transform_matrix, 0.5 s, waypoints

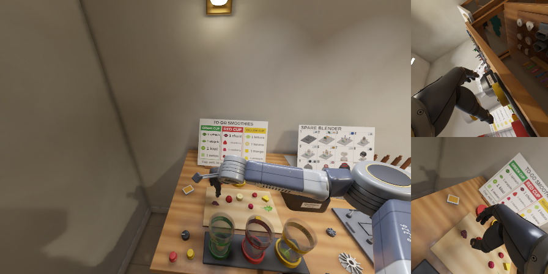R 520 3 134, -1 -1 -100, 95 30 -1, 45, tips 15 17 124, 23 77 126, 6 76 125, -10 41 66, -22 39 59. L 281 -256 66, 98 1 -18, -1 100 0, 96, tips 15 12 123, 21 -106 124, 4 -106 125, -13 -107 122, -27 -102 104. Base. Camera 123 8 614, 86 8 -50, 9 -100 0
right matrix: -0.297 0.955 -0.007 0.520 0.955 0.297 -0.005 0.003 -0.003 -0.008 -1.000 0.134; gripper: 0.045; thumb: 0.015 0.017 0.124; index: 0.023 0.077 0.126; middle: 0.006 0.076 0.125; ring: -0.010 0.041 0.066; little: -0.022 0.039 0.059
left matrix: -0.177 -0.010 0.984 0.281 0.001 1.000 0.010 -0.256 -0.984 0.002 -0.177 0.066; gripper: 0.096; thumb: 0.015 0.012 0.123; index: 0.021 -0.106 0.124; middle: 0.004 -0.106 0.125; ring: -0.013 -0.107 0.122; little: -0.027 -0.102 0.104
base: 0.000 0.000 0.000

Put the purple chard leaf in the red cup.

right matrix: -0.259 0.966 0.003 0.526 0.966 0.259 -0.003 0.003 -0.003 0.002 -1.000 0.027; ring: -0.010 0.041 0.065; little: -0.021 0.039 0.059
left matrix: -0.176 -0.010 0.984 0.281 0.001 1.000 0.010 -0.256 -0.984 0.003 -0.176 0.066; little: -0.028 -0.104 0.102
